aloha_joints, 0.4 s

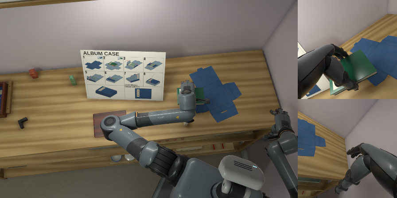R joints 13 48 -23 142 23 -83 43, 499 -163 943, 19 3 -98, 96 20 19, 96, tips 17 -13 122, 29 106 123, 6 107 125, -18 107 121. L joints 8 70 -22 143 31 -85 88, 480 245 907, 7 -16 -98, -89 -45 1, 83, tips 17 4 124, 28 -95 125, 6 -96 125, -17 -96 121. Torso joints 589. Base. Camera -114 195 2209, 34 17 -93, 44 -90 0
[0.138, 1.228, -0.389, 2.492, 0.546, -1.486, 1.543, 0.86, 0.017, 0.004, 0.124, 0.028, -0.095, 0.125, 0.006, -0.096, 0.125, -0.017, -0.096, 0.121, 0.219, 0.838, -0.398, 2.479, 0.406, -1.449, 0.743, 1.00, 0.017, -0.013, 0.122, 0.029, 0.106, 0.123, 0.006, 0.107, 0.125, -0.018, 0.107, 0.121, 0.589, 0.000, 0.000, 0.000]

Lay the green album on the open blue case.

[0.475, 0.967, -0.712, 2.285, 0.402, -1.718, 1.719, 0.71, 0.018, -0.022, 0.125, 0.027, -0.078, 0.126, 0.006, -0.087, 0.124, -0.017, -0.092, 0.122, 0.217, 0.839, -0.397, 2.482, 0.404, -1.450, 0.744, 1.00, 0.017, -0.013, 0.122, 0.029, 0.106, 0.124, 0.006, 0.107, 0.125, -0.018, 0.107, 0.121, 0.589, 0.000, 0.000, 0.000]
